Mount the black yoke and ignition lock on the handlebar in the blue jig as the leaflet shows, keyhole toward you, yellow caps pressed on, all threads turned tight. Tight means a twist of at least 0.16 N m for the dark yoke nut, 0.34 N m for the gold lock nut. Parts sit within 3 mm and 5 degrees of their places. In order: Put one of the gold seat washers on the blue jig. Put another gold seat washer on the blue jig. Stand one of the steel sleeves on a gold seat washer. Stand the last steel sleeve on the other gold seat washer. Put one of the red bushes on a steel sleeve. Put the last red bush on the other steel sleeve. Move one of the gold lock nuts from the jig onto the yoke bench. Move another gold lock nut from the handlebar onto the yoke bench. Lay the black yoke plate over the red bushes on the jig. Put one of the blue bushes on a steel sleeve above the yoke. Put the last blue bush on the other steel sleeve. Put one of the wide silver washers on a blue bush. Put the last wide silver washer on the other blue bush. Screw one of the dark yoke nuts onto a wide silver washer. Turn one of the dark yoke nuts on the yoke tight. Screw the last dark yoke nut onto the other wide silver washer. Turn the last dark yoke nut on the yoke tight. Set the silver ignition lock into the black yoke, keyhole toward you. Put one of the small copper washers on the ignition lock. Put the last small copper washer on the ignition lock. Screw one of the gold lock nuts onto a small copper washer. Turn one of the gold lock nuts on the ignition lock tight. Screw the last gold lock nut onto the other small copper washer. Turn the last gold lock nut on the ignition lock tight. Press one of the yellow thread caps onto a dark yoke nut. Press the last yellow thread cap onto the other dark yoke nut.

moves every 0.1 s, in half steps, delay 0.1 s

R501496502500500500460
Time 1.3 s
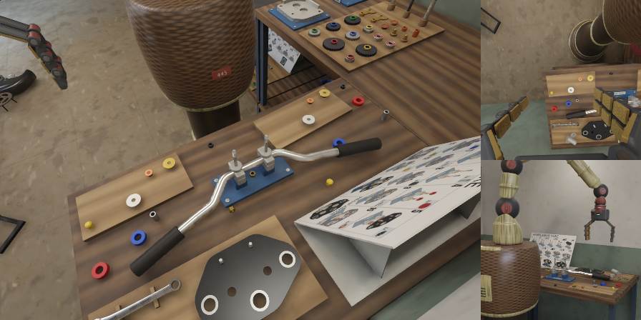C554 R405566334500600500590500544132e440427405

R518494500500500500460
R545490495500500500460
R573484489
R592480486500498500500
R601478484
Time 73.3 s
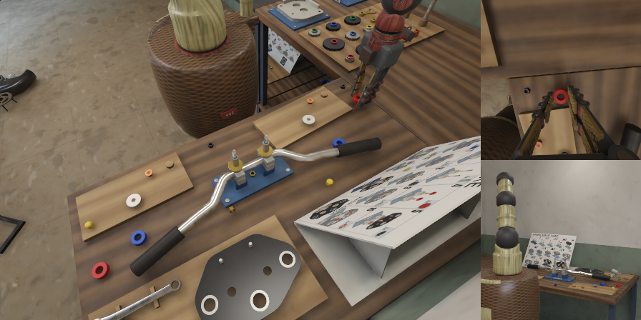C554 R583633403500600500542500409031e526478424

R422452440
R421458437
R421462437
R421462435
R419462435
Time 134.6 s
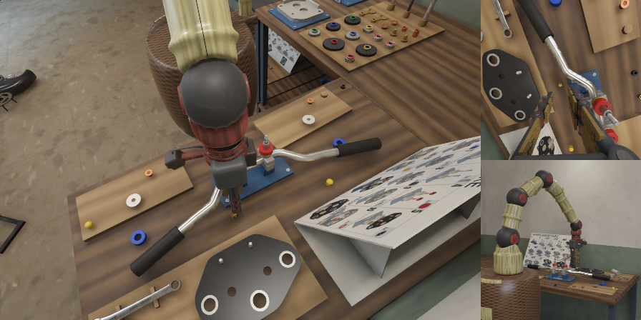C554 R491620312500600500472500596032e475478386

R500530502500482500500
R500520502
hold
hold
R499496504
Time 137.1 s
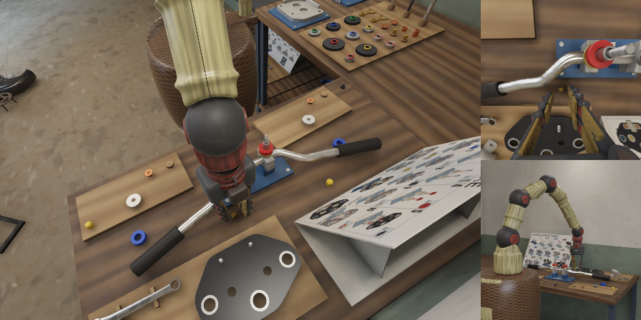C554 R490632310500600501587500550032e476485379

hold
R500496502
hold
hold
R500498502
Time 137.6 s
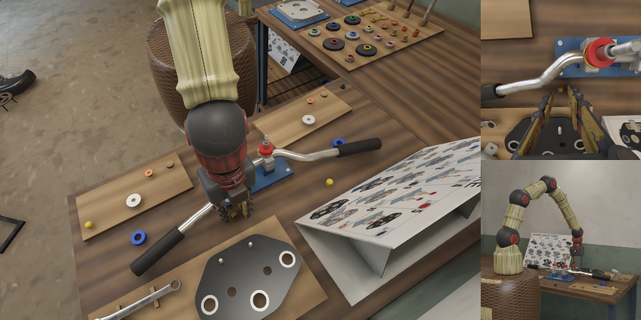C554 R490632310500600500587500549032e476485379

hold
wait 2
R500498502500502500500
R499500504500504500500
R499502504500506500500
R499504504500506500500
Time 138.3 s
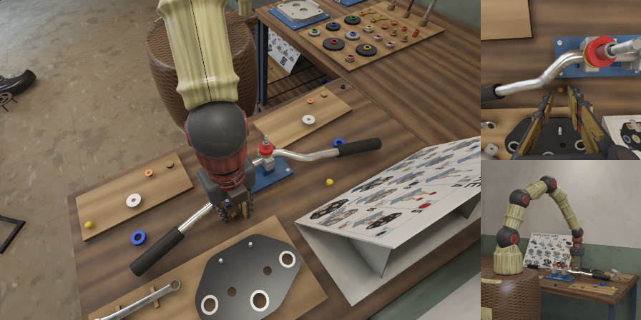C554 R490633310500600500588500548032e476486378

R500506502
R500508502
R500508502
R500508502
R500508502
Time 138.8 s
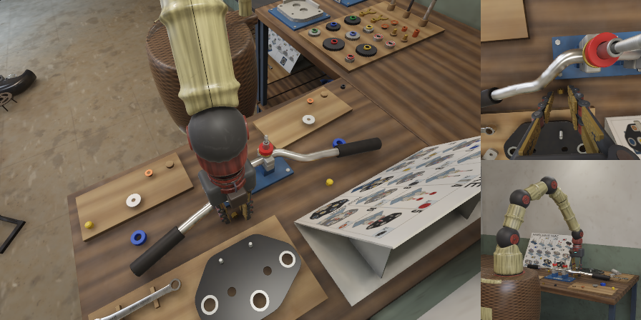C554 R490635310500600500589500545032e476487377

R500508502
R500508502
R500508502
R499508504
R499506504
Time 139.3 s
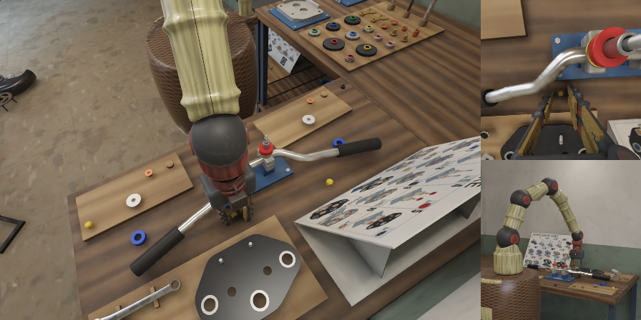C554 R490638310500600500589500545032e476489376

R500496502
hold
hold
hold
hold
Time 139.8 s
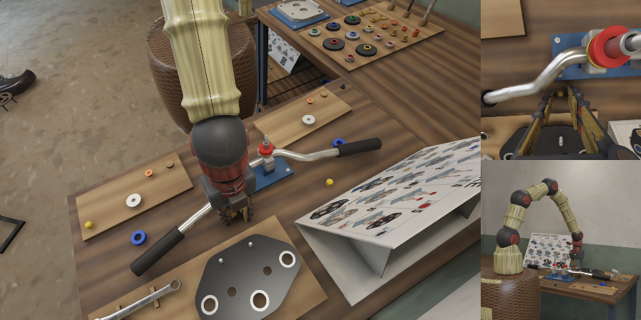C554 R490639310500600500589500545032e476489376

hold
hold
hold
R500496502
hold
hold
hold
R500496502500500500468
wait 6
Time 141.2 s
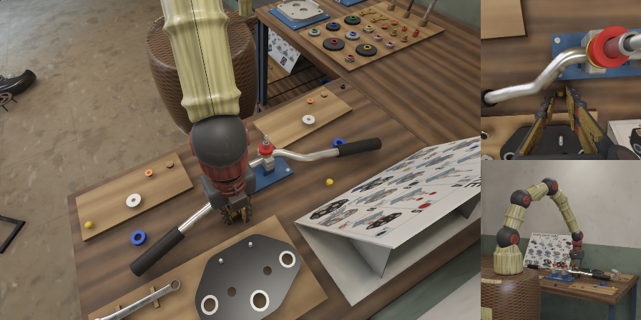C554 R490638310500600500589500545020e476489376

hold
hold
hold
hold
hold
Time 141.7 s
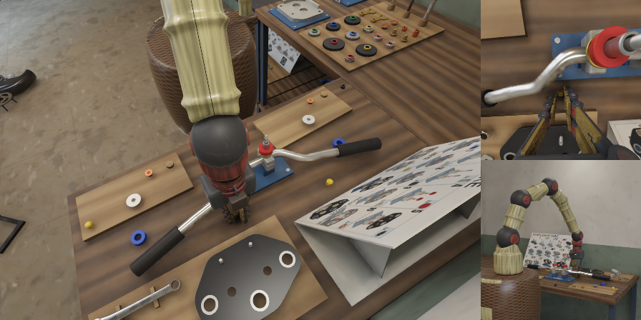C554 R490638310500600500589500545015e476489376

R500492502
R500468502
R499438504
R496410507496494499500
R490400514493486496500
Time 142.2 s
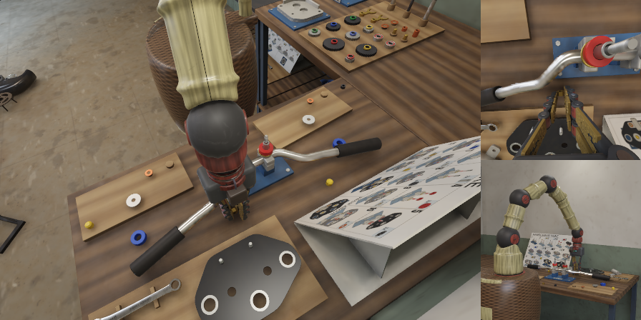C554 R490631310500600500589500546014e476485379

R483410527488472491500
R476430537483460486500
R471454544482454483500
R470470546482452481500
R472486549484452480500
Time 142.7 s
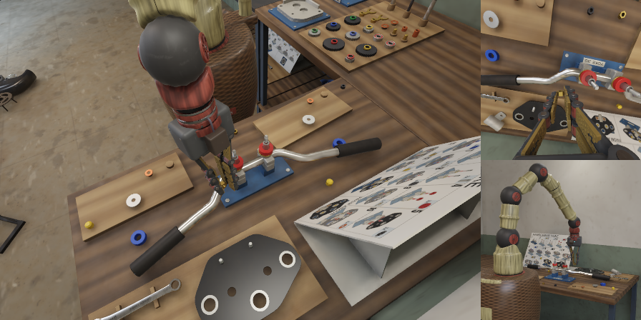C554 R485613319513598487571500570014e468471398

R472492547485450478500
R472498547485450476500
R472500547488450474500
R472504549490450473500
R473504549492450473500
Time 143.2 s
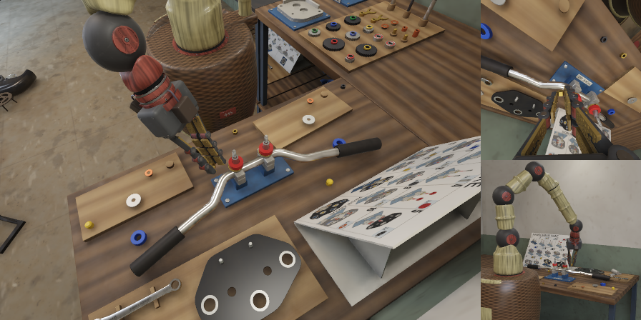C554 R478612330539591486535500594014e459470409

R473506549495450472500
R473506549497450472500
R471512551500450473500
R471518551502452474500
R473536551505452472500
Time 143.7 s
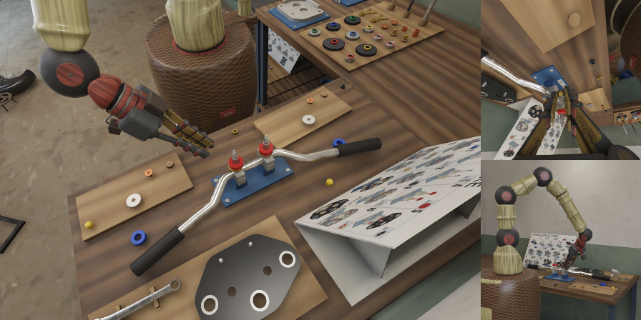C554 R471614343562578505492500600014e448478403

R475552550506454475500
R483570537506466483500
R490578522504480491500
R499566514
R500544508
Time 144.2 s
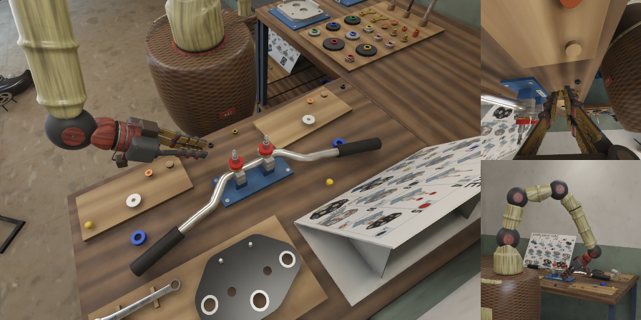C554 R466631351570565529463499593014e437495385

R501518504
Re506518508
R500498500
hold
hold
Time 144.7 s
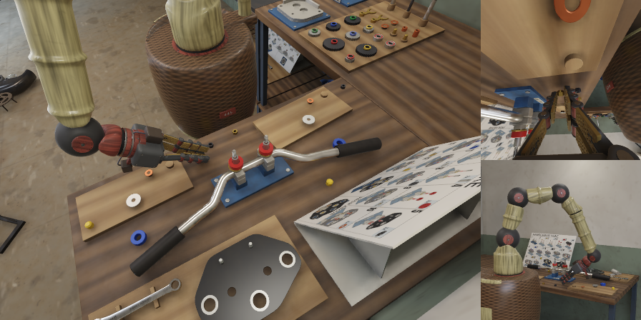C554 R466635352570566528463500593014e437500383

hold
R501496502
hold
R503496503
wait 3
R499498504
R499502504
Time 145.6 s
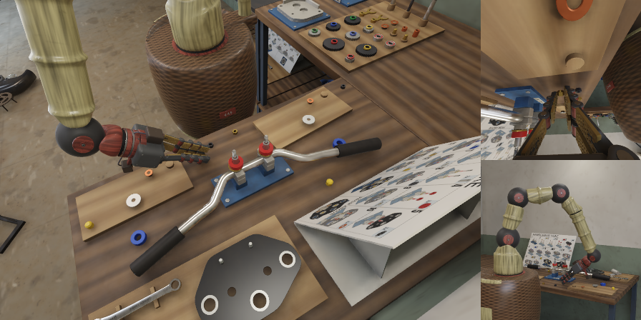C554 R466635351570566528463500593014e437500383

R501504502
R501506502
R501506502
R501506502
R501496502
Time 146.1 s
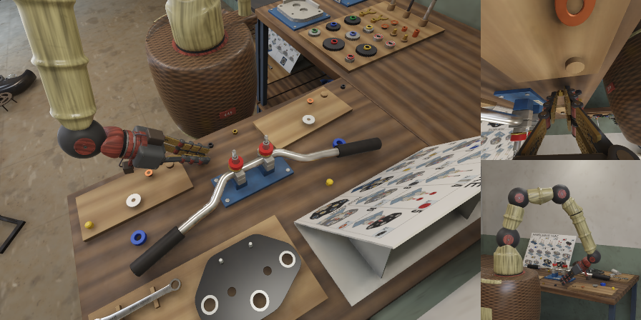C554 R466637352570566528463500593014e436501382

hold
hold
hold
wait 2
R500496502500500500513
hold
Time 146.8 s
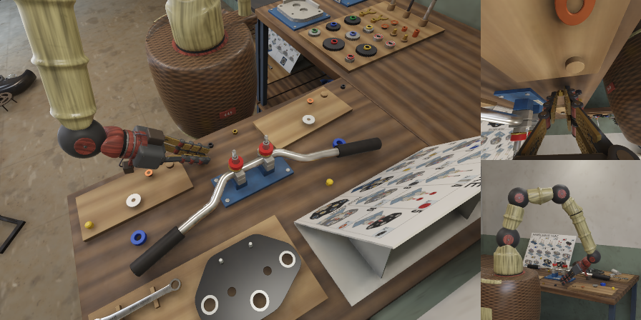C554 R466637352570566528463500593014e437501382

hold
hold
hold
hold
hold
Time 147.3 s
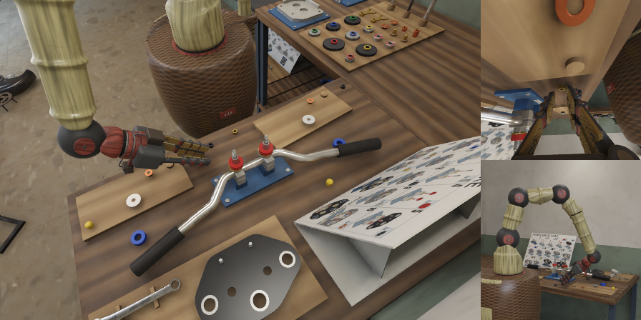C554 R466636351570566528463500593028e436501382

hold
R501496502500500500540
R501496502500500500540
R501496502498500500540
R501496502498500500540
R499496504500500500540
R499498504500500500540
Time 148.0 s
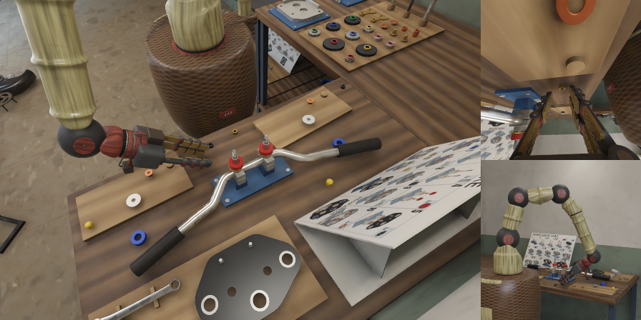C554 R466636351570566528463500593041e436501382

R501498502500500500540
R501498502500500500540
R501496502500500500540
R501496502500500500540
R501496502500500500536
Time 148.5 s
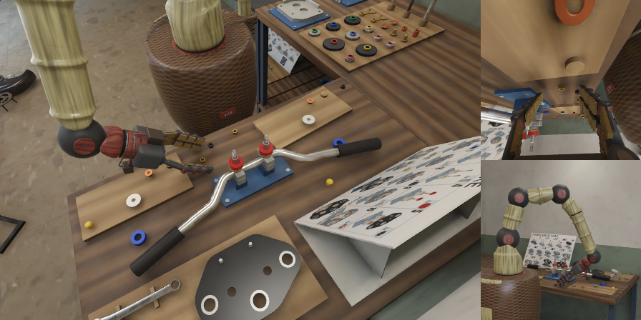C554 R466636351570566528463500593085e436501382

hold
hold
hold
hold
hold
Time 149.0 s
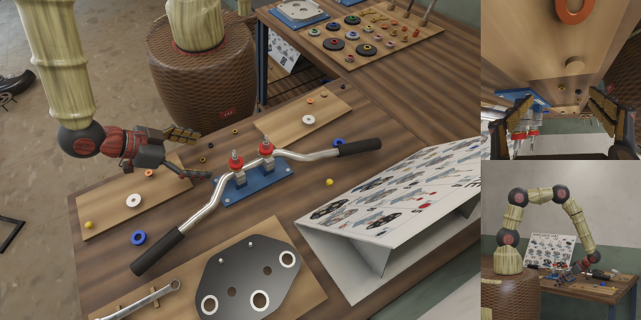C554 R466636351570566528463500593117e436501382

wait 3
R500496502
R500480502
R501450502
R507426487497498505500
R518416461495496513500
R531432432490496522500
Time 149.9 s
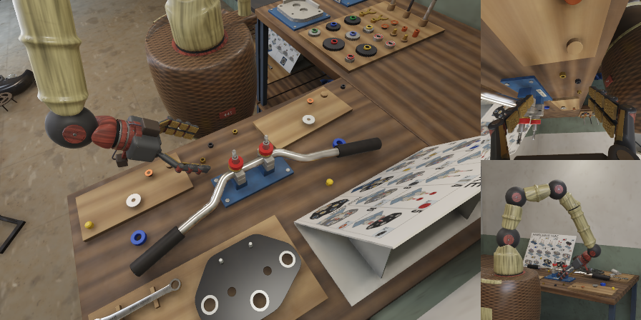C554 R467626350568568527462500593117e439495386

R540460411487496528500
R545484400486496532500
R544498396486496534500
R544506396484496533500
R544508398482496533500
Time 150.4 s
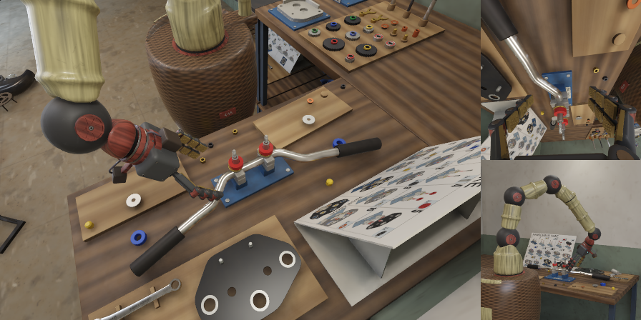C554 R477620325546586522459499591117e453487386

R544508398482496533500
R544508398482496533500
R546510398480496532500
R546510396480496532500
R543516401480496530500
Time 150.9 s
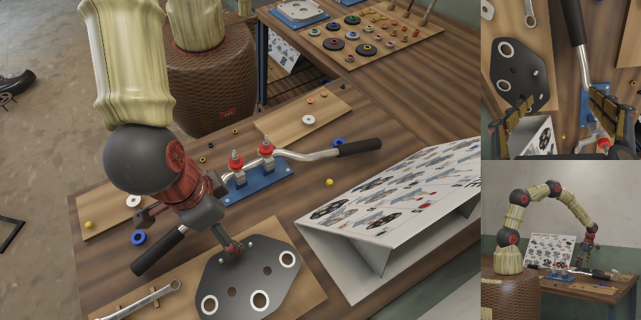C554 R488622298518598510455499589117e467492376

R537526410483496529500
R526536434486496521500
R512540468491498512500
R499532494
hold
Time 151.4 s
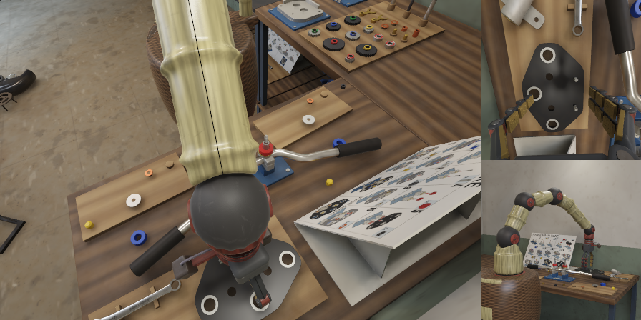C554 R496631280499600501453499588116e478503366

hold
hold
hold
hold
hold
